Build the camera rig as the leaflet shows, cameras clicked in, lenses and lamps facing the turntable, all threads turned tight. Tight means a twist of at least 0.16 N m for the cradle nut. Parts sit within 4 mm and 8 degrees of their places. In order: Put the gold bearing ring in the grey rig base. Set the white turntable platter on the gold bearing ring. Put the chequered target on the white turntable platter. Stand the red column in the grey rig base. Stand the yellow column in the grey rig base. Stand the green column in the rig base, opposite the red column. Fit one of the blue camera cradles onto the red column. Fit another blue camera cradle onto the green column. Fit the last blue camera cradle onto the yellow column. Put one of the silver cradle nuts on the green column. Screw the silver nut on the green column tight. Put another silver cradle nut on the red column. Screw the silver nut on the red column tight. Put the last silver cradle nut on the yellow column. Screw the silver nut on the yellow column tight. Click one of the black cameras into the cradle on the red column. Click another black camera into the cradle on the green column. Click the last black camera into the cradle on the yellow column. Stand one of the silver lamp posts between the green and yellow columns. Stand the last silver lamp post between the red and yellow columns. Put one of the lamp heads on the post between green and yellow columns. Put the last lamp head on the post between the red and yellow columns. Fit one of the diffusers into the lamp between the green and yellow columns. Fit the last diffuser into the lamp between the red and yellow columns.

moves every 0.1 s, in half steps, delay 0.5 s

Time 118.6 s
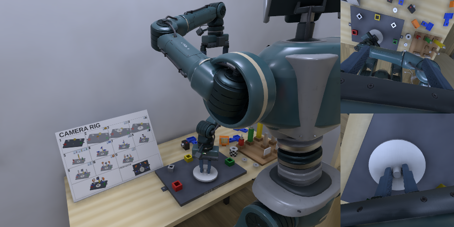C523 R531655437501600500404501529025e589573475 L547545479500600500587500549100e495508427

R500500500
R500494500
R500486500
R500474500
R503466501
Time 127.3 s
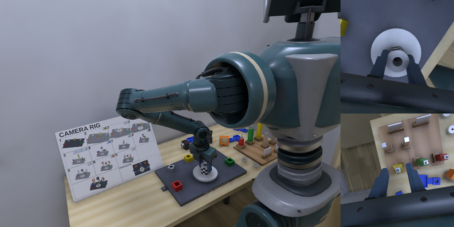C523 R620620506517593467412499453036e671543488 L531651437515598514569500427037e466556403

L498496501
L498488501
L500480500
L500468500
L503458503
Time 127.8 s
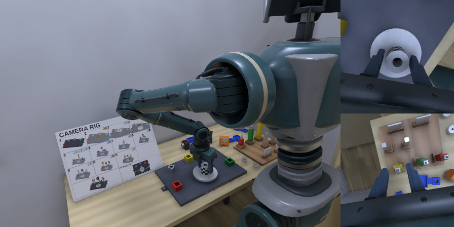C523 R620620506517593467412499453036e671543488 L531652437515598514569500427052e466556404

L519452518502502499500
L540456535503504497500e519476538
L570464563508508492500e537490560
L589476583510510489500e551502571
L601484591511514486500
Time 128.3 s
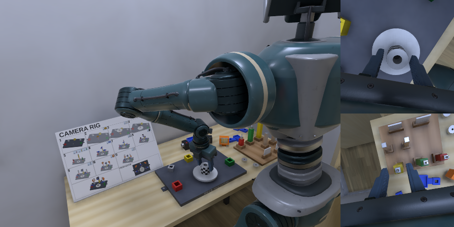C523 R620620506517593467412499453036e671543488 L531646437515598514569500427052e465552403

L606488595512516484500
L606492595513516481500
L606494595515514480500e572522553
L606494595513514481500
L605498594512514482500
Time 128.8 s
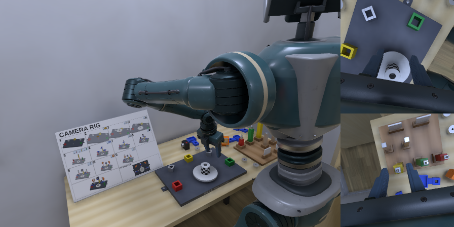C523 R620620506517593467412499453036e671543488 L547637452522596519564501423052e475551418

L595508585511512484500
L581516574510510487500
L552522549
L525526526
L507518510502500499500
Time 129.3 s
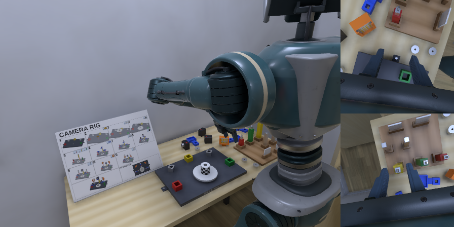C523 R620620506517593467412499453036e671543488 L572635475538589525554500416052e490555430

hold
L498502501
hold
R500504500 L500506500500500500484
R501524497 L500526500e509508500
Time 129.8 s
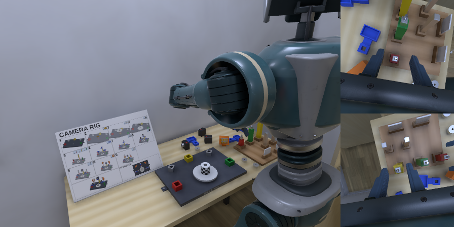C523 R620620506517593467412499453036e671543488 L589639490547584527548501412052e507564435

R503546497497498499500e487512506 L499546498
R503552497e485514506 L499552498
R500542500e487514506 L500542500
R500528500e493510503 L500530500
R498514501 L500514500500502500500
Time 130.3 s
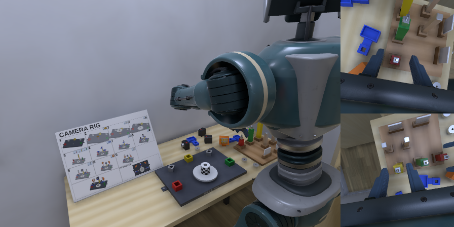C523 R620621506517593467412499453036e671543488 L589640491548584527548501412052e508565435

R500506500
hold
hold
hold
L500500500500500500464
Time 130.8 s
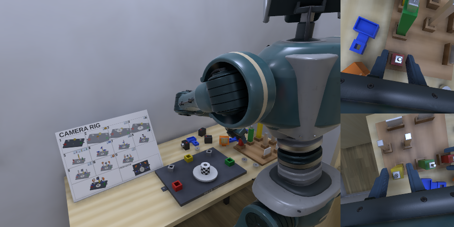C523 R620631505518592466412499452036e668546489 L589651491548584527548501412036e511570434

hold
hold
hold
hold
hold
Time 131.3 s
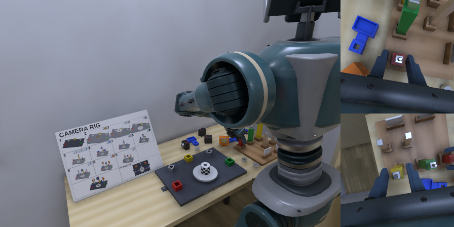C523 R620632505518592466412499452036e668546490 L589652491548584526547501412036e512571434

hold
L500492500
L500484500
L498470501
L497462499
L484450488
L464444472
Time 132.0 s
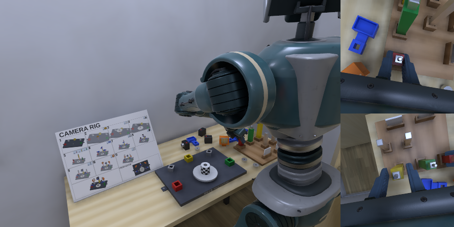C523 R620632505518592466412499452036e668546490 L589652491548584526547501412019e512571434

L433450449
L411464428498500501500e397458460
L396478417e392462445
L393486416e394470429
L392492414e400474417
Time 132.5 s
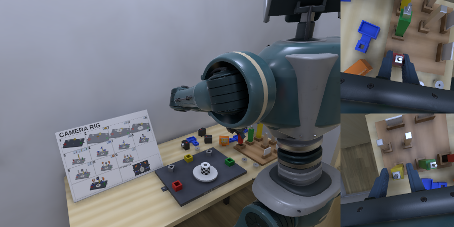C523 R620632505518592466412499452036e668546490 L587642489548584527547501412019e507566434

L393492416e409472409
L393494416e417468401
L390496415e427466395
L392494414e437464388
L392494414e444472368
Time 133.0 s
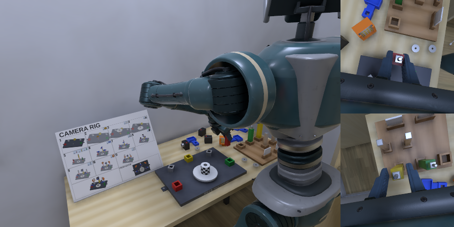C523 R620632505518592466412499452036e668546490 L562634470547584527548501412019e481556423

L393494416e458492350
L393496416e472494344
L391504417e488490350
R500500500 L396514419e502488370
L409532429500498500500e511500401
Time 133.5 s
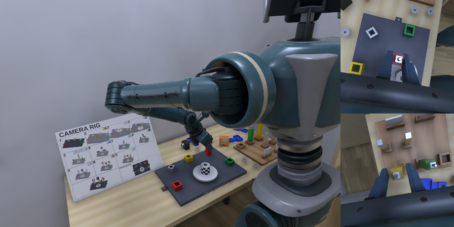C523 R620632505518592466412499452036e668546490 L535632447547584527548501412019e460547396

L430548446e511510436
L457550467
L478540486
L495522498
hold
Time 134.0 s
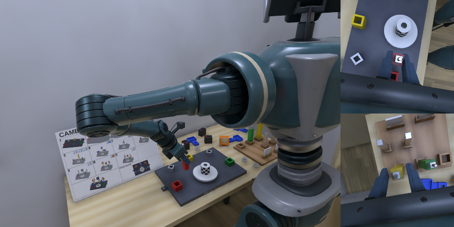C523 R620632505518592466412499452036e668546490 L507633426548584527548501412019e455544357

L500500500
hold
hold
L498506501499502498500
L499514503
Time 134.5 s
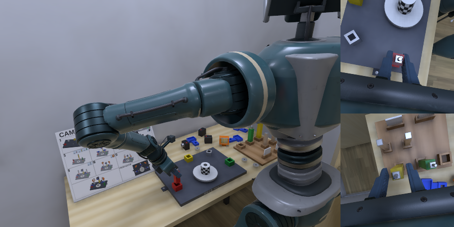C523 R620632505518592466412499452036e668546490 L499642420547584527548501412019e456547350

L499520503499502498500
L500520500
L500512500
L500510500
hold
hold
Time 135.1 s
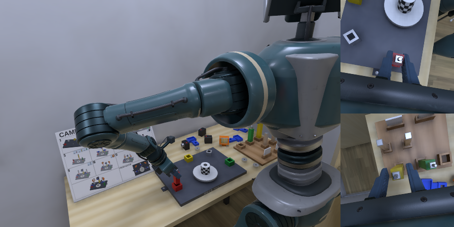C523 R620632505518592466412499452036e667546490 L499643420548584526548500412019e456548352

L500510500
L500520500
L500524500
L500520500
L500512500
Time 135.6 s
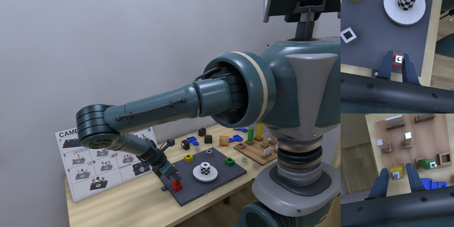C523 R620632505518592466412499452036e667546490 L499646420549584526547500412019e456549353

hold
hold
R500500500500500500464 L500504500500500500513
hold
hold
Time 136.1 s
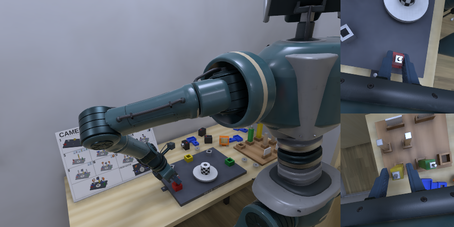C523 R620632505518592466412499452036e667546490 L499651420549584526547500412019e456551355

hold
hold
hold
R498496501 L500496500
R500488500 L500488500
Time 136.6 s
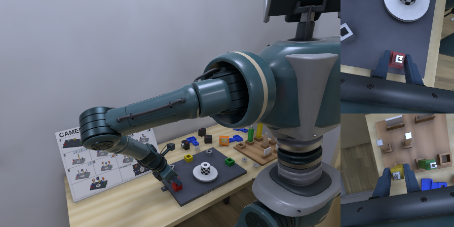C523 R620632505518592466412499452022e668546490 L499651420549583526547500412032e456552355

R500476500 L500480500
R500466500 L500470500
R500448500 L500462500
R500428500 L500456500
R495404498500504500500 L494456501498500505500
R487382495500510500500 L481456502492500512500
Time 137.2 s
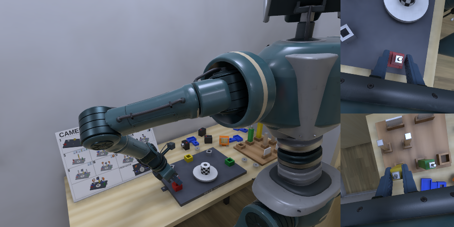C523 R620630505518592466412499452019e668546489 L499650420549584526547500412032e456551355

R466380487499520498500e504460498 L461468502485502526500e496476502
R434396475499534498500 L437484502476502544500
R403432464497544499500 L425502503472500554500
R379474455498550501500 L425516505473498553500
R369508451500554500500e435498531 L443524504477500543500
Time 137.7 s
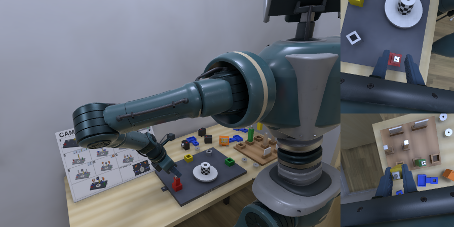C523 R619608505516593466411499455019e673539487 L497638420545586524547500412032e456546349

R365528448500558500500e434502529 L466528502486500528500
R366536450501560502500e426508526 L487522499493500514500
R367538452501562502500e426514522 L497512497498500505500e500506511
R367538452501564502500e421518520 L499502498
R365536453501564502500e415510516
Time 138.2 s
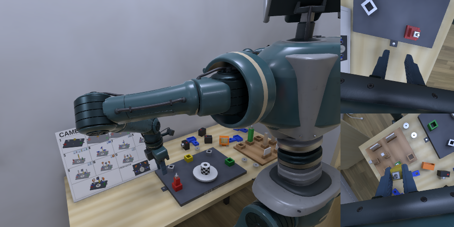C523 R597593497505592462401500487019e666534491 L482638420509599505547500412032e455543356

R366540454501562502500e405512512
R366540454501560502500e396512507
R367540456501556502500e387510497
R369544455501554502500
R377546458501548502500
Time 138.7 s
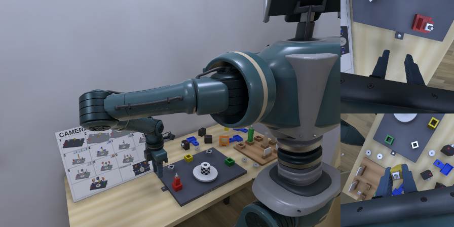C523 R559603482483592466411501546019e642537498 L479641420500600500547500412032e454544363

R392550463501540502500
R421548474501526502500
R452542486501512502500
R479530496
hold
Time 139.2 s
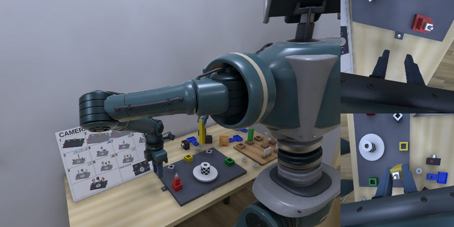C523 R525614471470593478443501582019e612540496 L479641420500600500547500412032e454544363

hold
R500500500
hold
R500504500
R502508499
